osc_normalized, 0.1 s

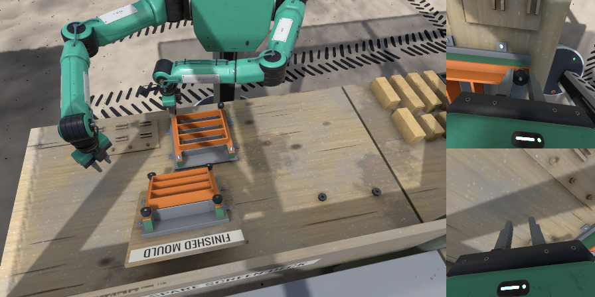R 720 -457 117, 0 0 -100, -83 56 0, 31. L 447 -246 77, 0 0 -100, -99 -11 0, 27. Base. Camera 1188 -58 953, -54 2 -84, 1 100 1

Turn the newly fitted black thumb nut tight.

[0.000, 0.000, 0.000, 0.000, 0.000, 0.000, 0.44, 0.000, 0.000, 0.000, -0.006, -0.001, -0.007, 0.33, 0.000, 0.000, 0.000]
